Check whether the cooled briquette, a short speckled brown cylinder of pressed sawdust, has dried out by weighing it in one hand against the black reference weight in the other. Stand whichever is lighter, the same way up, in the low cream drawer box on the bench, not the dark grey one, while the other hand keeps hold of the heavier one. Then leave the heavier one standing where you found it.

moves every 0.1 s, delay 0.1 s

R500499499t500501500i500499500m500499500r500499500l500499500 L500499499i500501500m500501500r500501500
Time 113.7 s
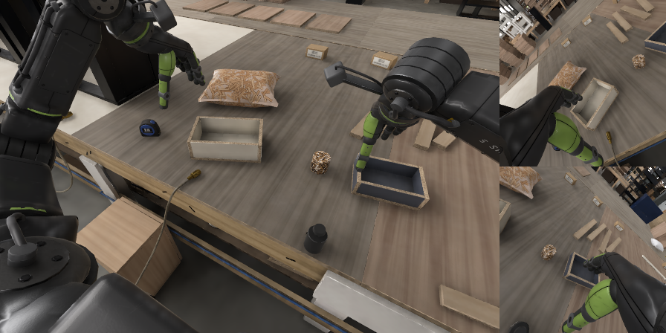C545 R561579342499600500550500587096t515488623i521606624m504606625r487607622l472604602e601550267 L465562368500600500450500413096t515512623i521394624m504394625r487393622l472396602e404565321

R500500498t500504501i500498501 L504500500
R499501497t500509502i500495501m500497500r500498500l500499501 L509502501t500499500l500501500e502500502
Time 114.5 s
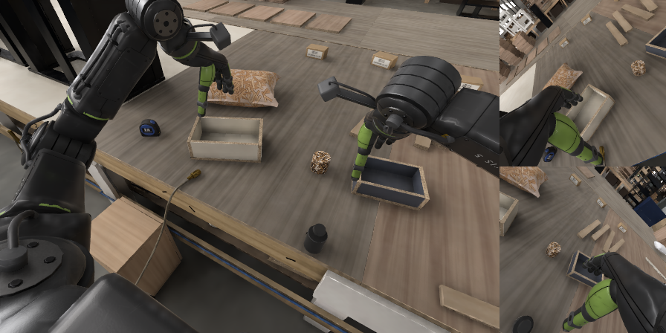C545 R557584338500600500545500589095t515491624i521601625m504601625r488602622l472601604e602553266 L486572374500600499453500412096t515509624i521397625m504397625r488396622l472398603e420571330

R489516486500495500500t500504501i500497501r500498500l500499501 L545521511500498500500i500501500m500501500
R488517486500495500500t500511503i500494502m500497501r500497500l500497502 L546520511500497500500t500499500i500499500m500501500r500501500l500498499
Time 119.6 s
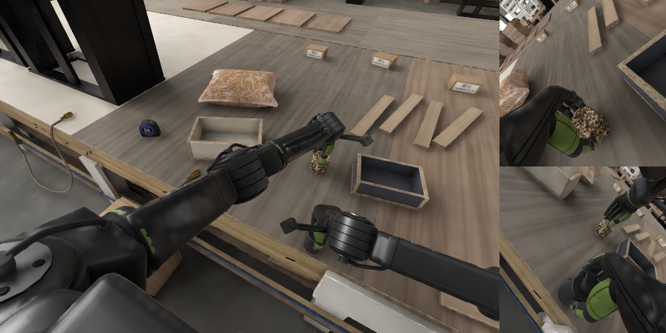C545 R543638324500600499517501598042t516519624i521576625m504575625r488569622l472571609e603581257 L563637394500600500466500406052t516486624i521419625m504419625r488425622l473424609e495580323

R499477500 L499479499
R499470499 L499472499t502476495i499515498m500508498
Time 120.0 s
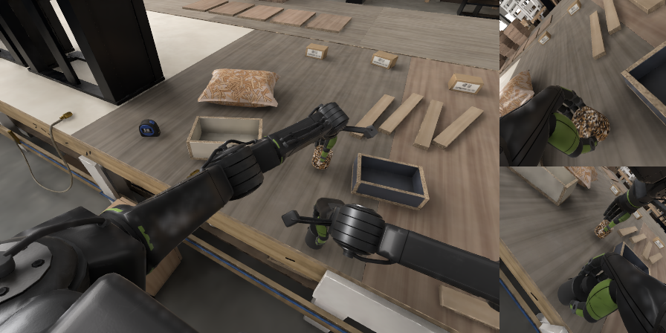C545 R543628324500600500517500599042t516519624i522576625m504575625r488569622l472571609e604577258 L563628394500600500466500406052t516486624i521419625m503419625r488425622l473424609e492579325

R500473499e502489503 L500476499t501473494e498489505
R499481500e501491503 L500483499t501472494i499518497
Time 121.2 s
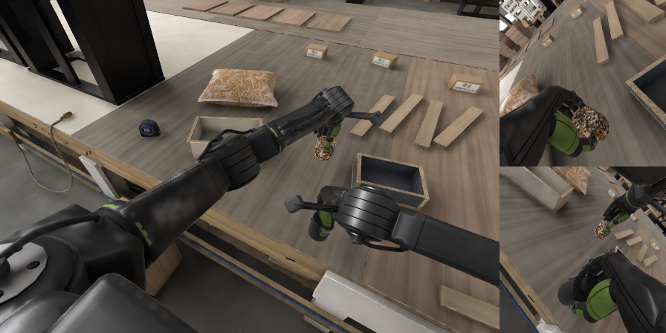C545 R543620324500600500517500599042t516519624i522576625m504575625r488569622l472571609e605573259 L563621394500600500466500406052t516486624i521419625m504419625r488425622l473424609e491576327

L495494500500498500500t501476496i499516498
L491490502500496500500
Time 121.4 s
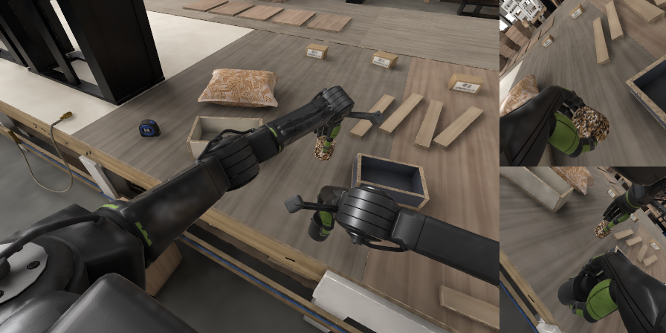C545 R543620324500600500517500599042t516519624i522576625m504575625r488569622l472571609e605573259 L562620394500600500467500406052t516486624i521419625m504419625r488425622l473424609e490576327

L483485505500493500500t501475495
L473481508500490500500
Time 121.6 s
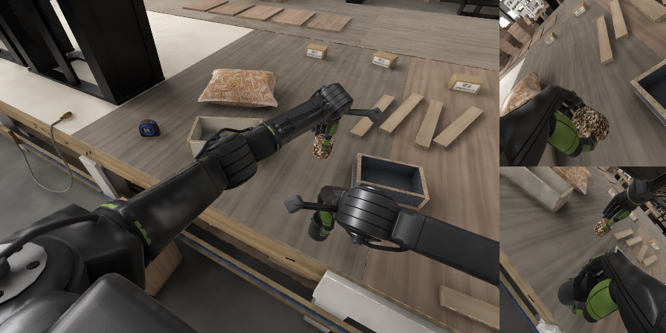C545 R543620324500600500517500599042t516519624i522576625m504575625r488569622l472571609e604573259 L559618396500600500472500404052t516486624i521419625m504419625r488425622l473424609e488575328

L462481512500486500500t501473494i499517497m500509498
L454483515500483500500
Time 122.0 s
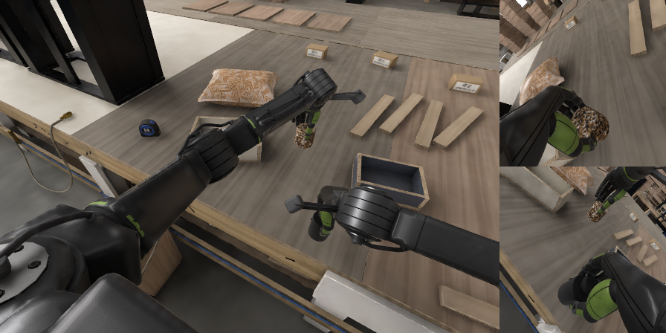C545 R543620324500600500517500599042t516519624i522576625m504575625r488569622l472571609e605573259 L541612402500600500495500400052t515486624i521419625m503419625r488425622l473424609e478576332

L449497517500482500500
L449497517500482500500e478498506
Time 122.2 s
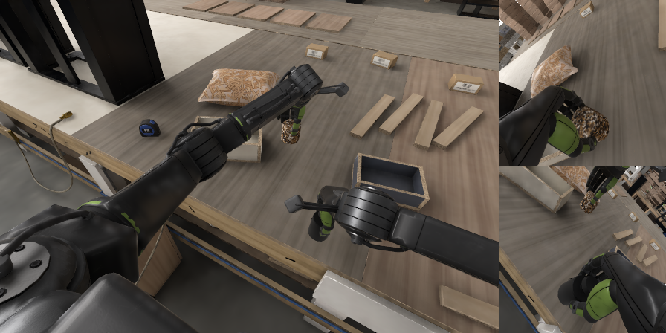C546 R543620324500600500517500599042t516519624i522576625m504575625r488569622l472571609e605573259 L530611406500600500508500400051t515485624i521419625m503419625r488425622l473424609e472577334

L449498517500482500500e480496506
L449497517500482500500e482496504
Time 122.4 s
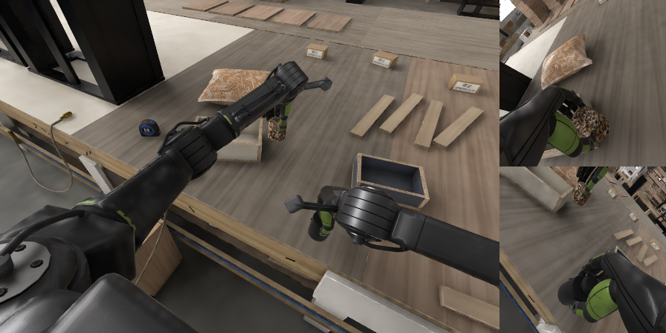C546 R543620324500600500517500599042t516519624i522576625m504575625r488569622l472571609e605573259 L519611411501600500522500402051t515485624i521419625m503419625r488425622l473424609e467576335

L450498517500482501500e487495503
L449498517500482501500t501474495i500517498m501509498e489493504
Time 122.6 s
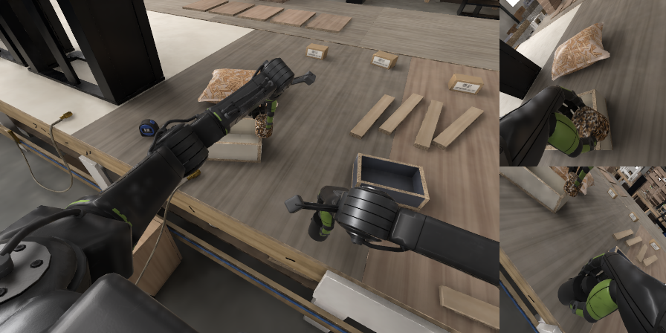C546 R543620324500600500517500599042t516519624i522576625m504575625r488569622l472571609e605573259 L508612415500600500535499406051t515485624i521419625m503419625r488425622l473424609e464576336

L450497517501482500500
L451497516501483500500
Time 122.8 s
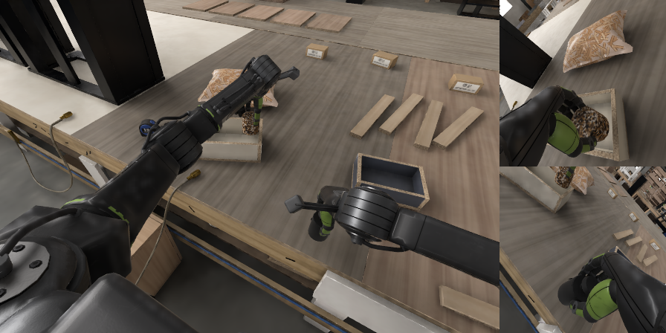C546 R543620324500600500517500599042t516519624i522576625m504575625r488569622l472571609e605573259 L497612419500600500547500412052t515485624i521419625m504419625r488425622l473424609e461574336

L456497514500485501500
L464497511500487501500t501475495i499516498
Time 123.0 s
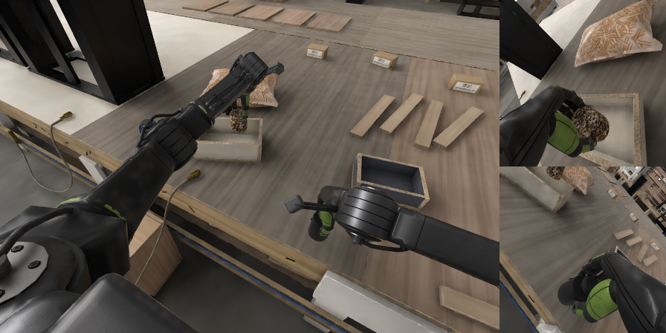C546 R543620324500600500517500599042t516519624i522576625m504575625r488569622l472571609e605573259 L487612423500600499557499418052t515486624i521419625m504419625r488425622l473424609e460572337

L477497507501491500500
L486497503501495500500
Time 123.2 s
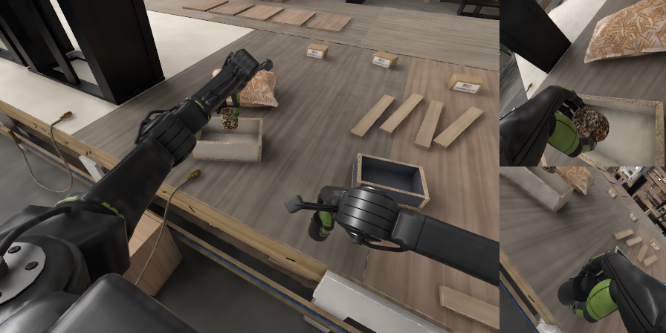C546 R544620324500600500517500599042t516519624i522576625m504575625r488569622l472571609e605573259 L482612425500600500563500423052t515486624i521419625m504419625r488425622l473424609e460571337

L494497500
hold
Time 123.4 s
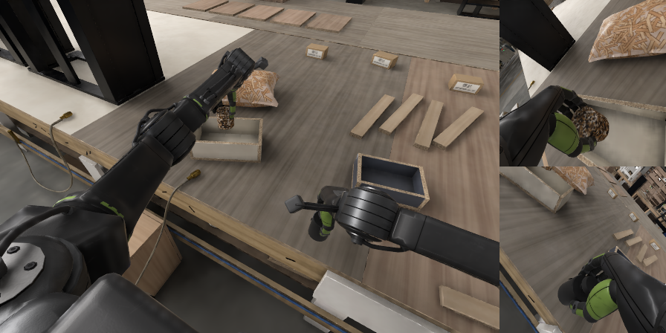C546 R544620324500600500517500599042t516519624i522576625m504575625r488569622l472571609e605573259 L480611425500600500564500424052t515486624i521419625m504419625r488425622l473424609e459570338

hold
hold
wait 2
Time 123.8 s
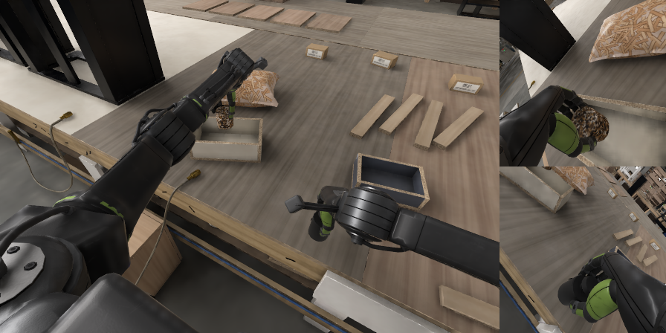C546 R544620324500600500517500599042t516519624i522576625m504575625r488569622l472571609e605573259 L480612425500600500564500423052t515486624i521419625m504419625r488425622l473424609e459571338

L501497497
hold
L500497498
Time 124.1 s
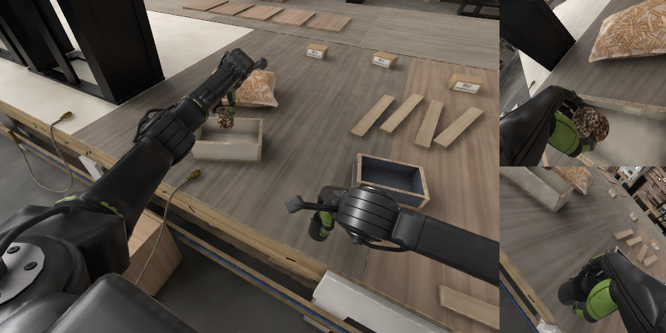C546 R544620324500600500517500599042t516519624i522576625m504575625r488569622l472571609e605573259 L480611425500600500564500423052t515486624i521419625m504419625r488425622l473424609e459571337

hold
hold
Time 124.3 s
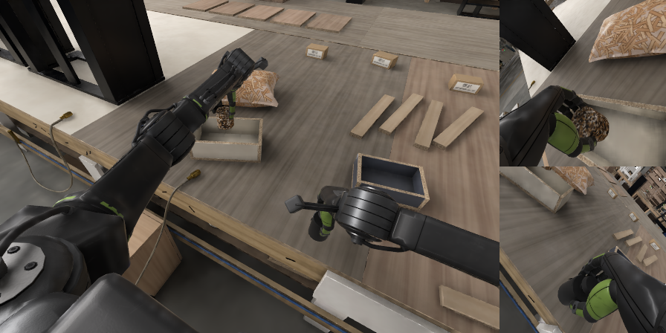C546 R544620324500600500517500599042t516519624i522576625m504575625r488569622l472571609e605573259 L480611425500600500564500423052t515486624i521419625m504419625r488425622l473424609e459571338

L500502498
L500509498
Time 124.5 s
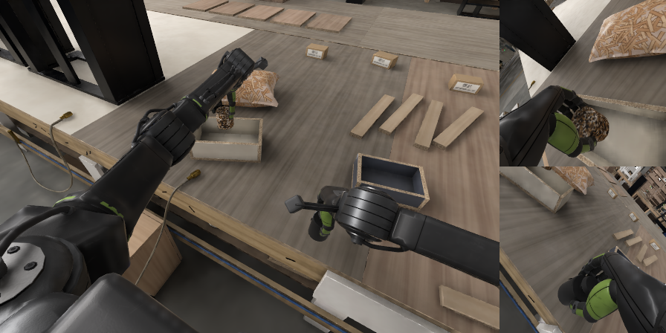C546 R544620324500600500517500599042t516519624i522576625m504575625r488569622l472571609e605573259 L480611425500600500564500423052t515486624i521419625m504419625r488425622l473424609e459571337

L500521498t502475495
L500530498
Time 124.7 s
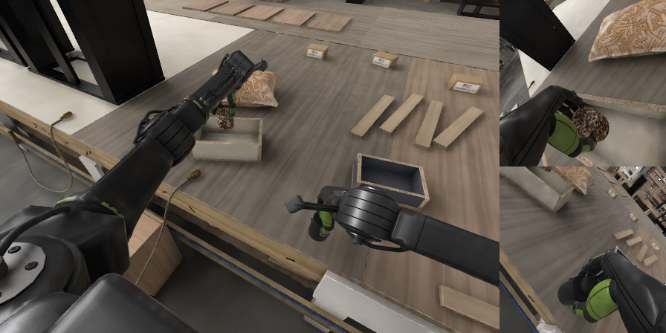C546 R544620324500600500517500599042t516519624i522576625m504575625r488569622l472571609e605573259 L480615425500600500564500423052t515486624i521419625m504419625r488425622l473424609e460573337

L500536498
L500536498
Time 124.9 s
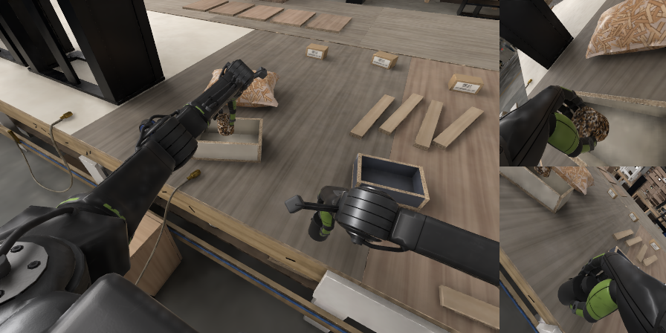C546 R544620324500600500517500599042t516519624i522576625m504575625r488569622l472571609e605573259 L480623425500600500564500423052t515486624i521419625m504419625r488425622l473424609e462575336

L500528497
L500517498
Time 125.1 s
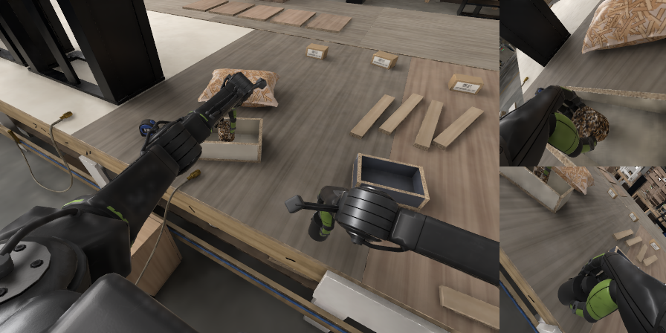C546 R543620324500600500517500599042t516519624i522576625m504575625r488569622l472571609e605573259 L480631425500600500564500423052t515486624i521419625m504419625r488425622l473424609e464577335

L500509498
L500506498t502481497i499512499m501507499
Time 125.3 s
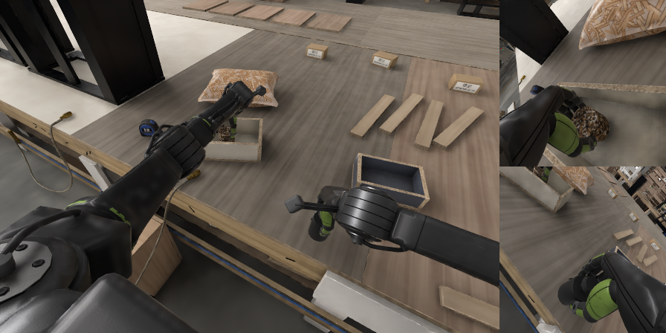C546 R543620324500600500517500599042t516519624i522576625m504575625r488569622l472571609e605573259 L480634425500600500564500423052t515486624i521419625m504419625r488425622l473424609e465577335

Lt501494500i500504500m500502500
L500503497t500501500i500499500m500499500r500499500l500499500
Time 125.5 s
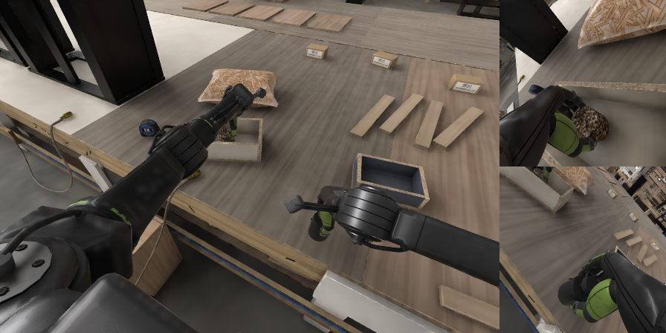C545 R543620324500600500517500599042t516519624i522576625m504575625r488569622l472571609e605573259 L480635426500600501564500423052t515486624i521418625m504419625r488425622l473424609e466577335

Rt503530492i498481496m501488497 Lt500503500i500497500m500497500r500496500l500496500
Lt500505500i500495500m500495500r500494500l500494500
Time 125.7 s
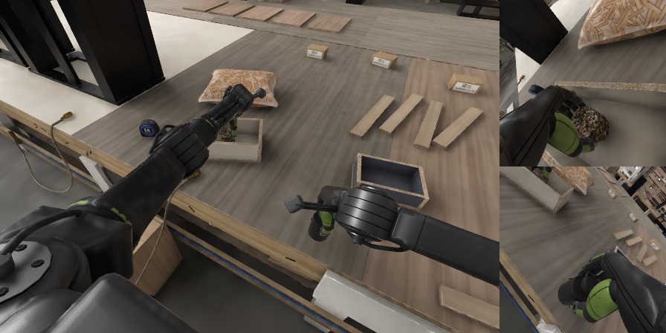C545 R544620324500600500517500599042t516519624i522576625m504575625r488569622l472571609e605573259 L480635426500600500564500423055t515487624i521417625m504418625r488425622l473423609e466577335

Lt500510500i500492500m500491500r500487500l500488500
Lt500507500i500495500m500496500
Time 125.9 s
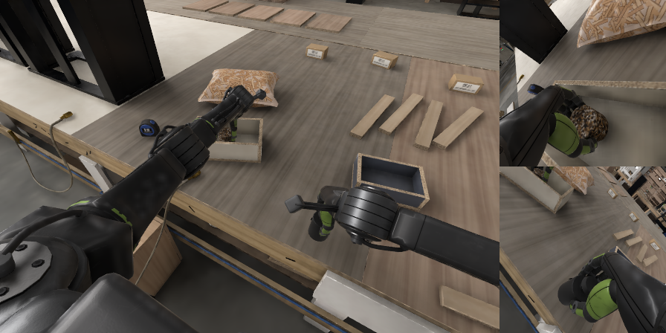C546 R543621324500600500517500599042t516519624i521576626m504575626r488569622l472571609e605573259 L481636425500600500564500423060t515490624i521414625m504415625r488421622l473419609e466577335

Lt500503500i500499500r500493500
Li500502500l500498500
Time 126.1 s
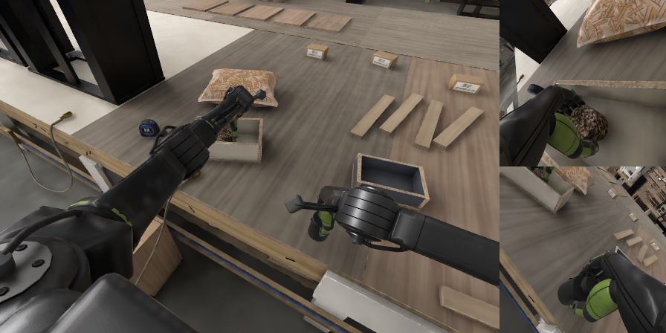C545 R543620324500600500517500599042t517519624i520576626m504575626r488569622l472571609e605573259 L481636425500600500564500423070t515495625i521410625m504411625r488413622l472411609e466577335

hold
hold
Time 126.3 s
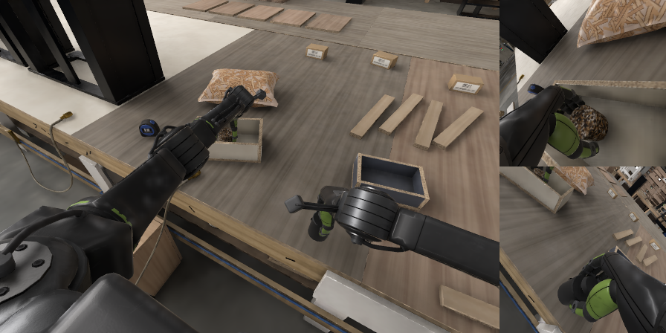C545 R543620324500600500517500599042t517519625i520576626m504575626r488569622l472571609e605573259 L480636425500600500564500423068t515495625i521412625m504412625r488412622l472410609e466577335

hold
hold
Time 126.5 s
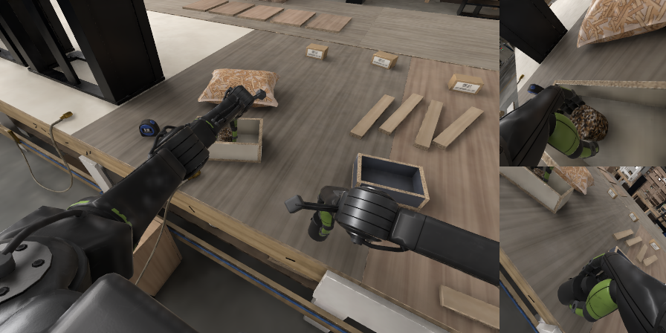C545 R543620324500600500517500599042t517519625i520576626m504575626r488569622l472571609e605573259 L480636425500600500564500423068t515495625i521412625m504412625r488412622l472410609e466577335

L499497498
Rt501530491i500481496m501488496
hold
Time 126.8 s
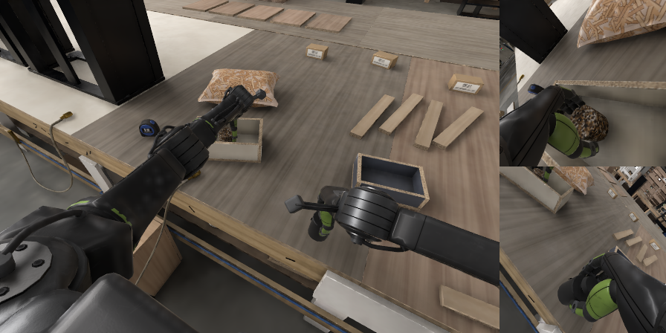C545 R543620324500600500517500599042t517519625i521576626m504575626r488569622l472571609e605573259 L480636425500600500564500423068t515495625i521412625m504412625r488412622l472410609e465577335

hold
R500498499 L500494498t500501500i500499500m500499500r500498500l500499500
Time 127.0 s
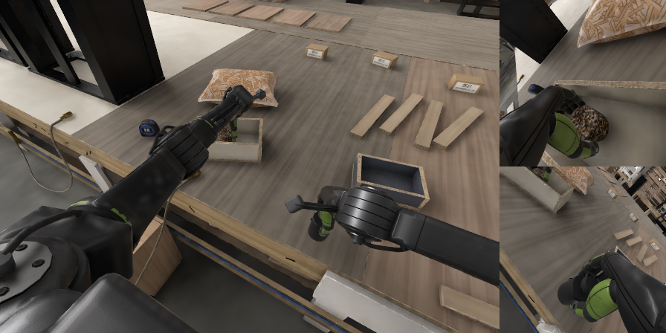C545 R543620324500600500517500599042t516519624i522576626m504575625r488569622l472571609e605573259 L480636425500600500564500423068t515495625i521412625m504412625r488412622l472410609e465577335

R500501499 L500488498
R500506499 L499479498
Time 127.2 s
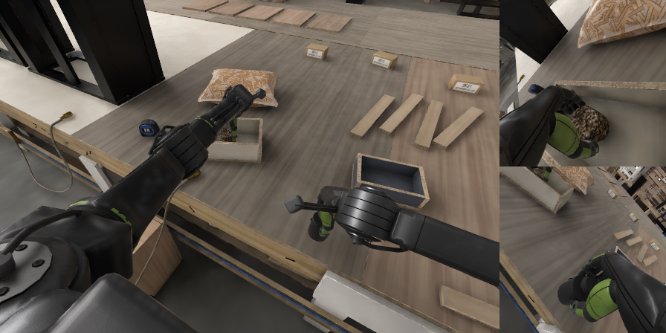C546 R543621324500600500517500599042t516519624i522576626m504575625r488569622l472571609e605574259 L480634425500600500564500423069t515495625i521411626m504411625r488411622l472409609e465577335

R500511499 L499471497
R500517498 L500462497
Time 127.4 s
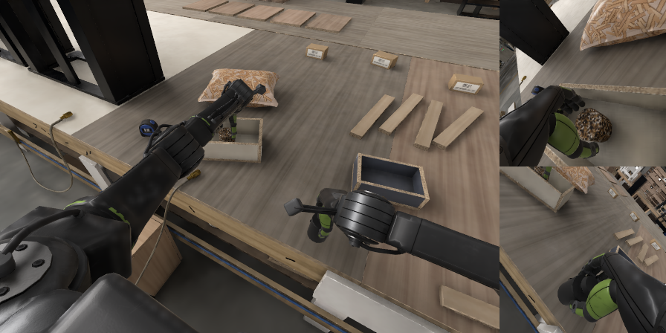C546 R543625324500600500517500599042t516519624i522576626m504575625r488569622l472571609e605575258 L480628425500600500564500423069t515495625i521411625m504411625r488410622l472409609e462577336

R500520498 L500456496t500503500i500497500m500497500r500497500l500498499e489487505
R500519499 L500455489e484490505
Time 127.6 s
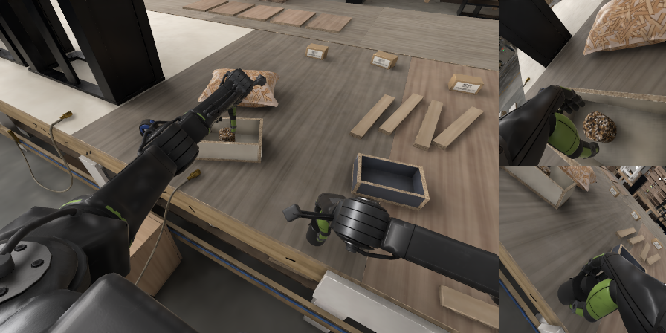C546 R543630324500600500517500599042t516519624i522576626m504575625r488569622l472571609e604578258 L480619425500600500564500423070t515496625i521411626m504410625r488410622l472409608e459574337

R500516499 L498458482t500505500i500495500m500495500r500496500l500496498e479496502
R499511499 L497465479r500497500l500495498e481499501
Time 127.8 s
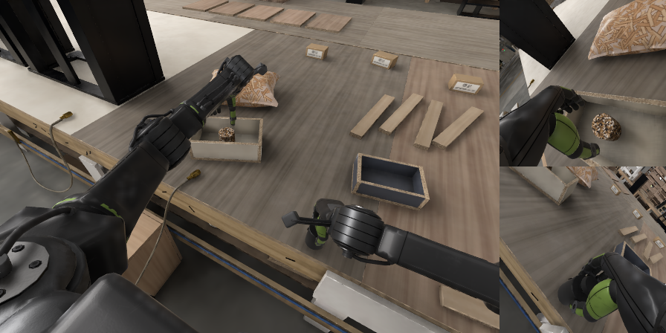C546 R543634324500600500517500599042t516519624i522576626m504575625r488569622l472571609e603580257 L480611421500600501564500423075t515498625i521408626m504408625r488407622l473409609e454574337

R500506499 L497473480t500505500i500495500m500495500r500495500l500494497e485499501
R500502500 L499482485l499494498
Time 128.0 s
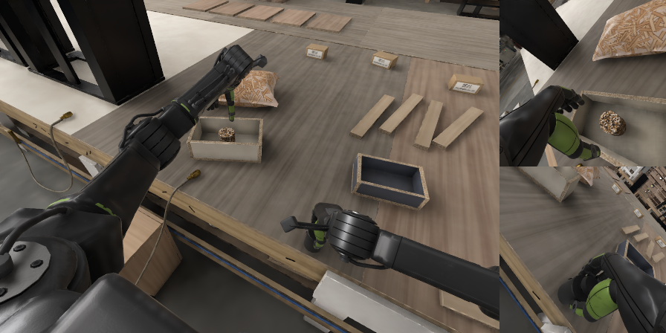C545 R543637324500600500517500599042t516519624i522576626m504575625r488569622l472571609e603581257 L479605417500600501564500423080t515501625i521405626m504405625r488405622l473407608e450574337

R501504499t500523494i499486497m501491497 L499488491r500498500
Rt500508499i500495499m500497499 L500494495
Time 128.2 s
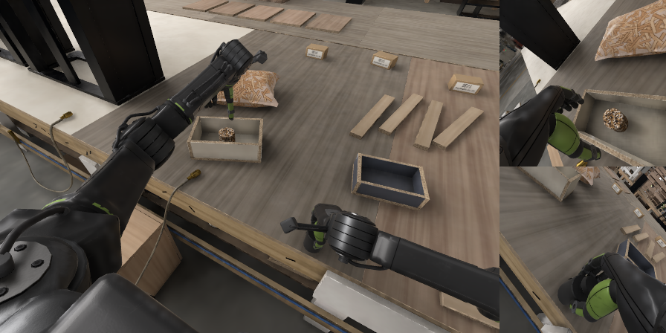C545 R543638325500600500517500599042t516519624i522576626m504575625r488569622l472571609e603582257 L479602415500600500564500423085t515503625i521403626m504403625r488403622l472405607e449574337

Rt500499500i500501500m500501500r500501500l500501500 L500497498
Rt500496500i500503500m500503500r500504500l500504500 L500499499l500498499
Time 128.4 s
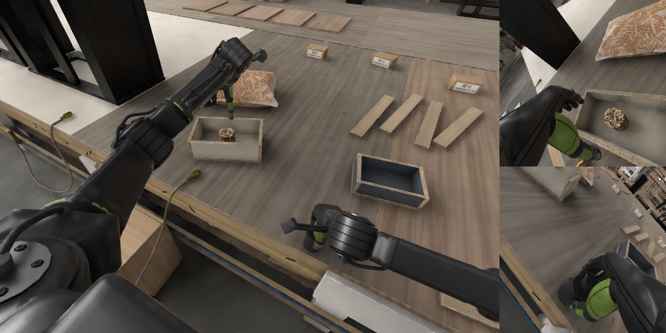C545 R544638325500600500517500599044t516518624i522578626m504576625r488569622l472571609e603582257 L479602415500600500564500423085t515503625i521403626m504403625r488403622l472404607e448574337

Rt500495500i500504500m500505500r500506500l500506500
Rt500490500i499508500m500508500r500512500l500513500
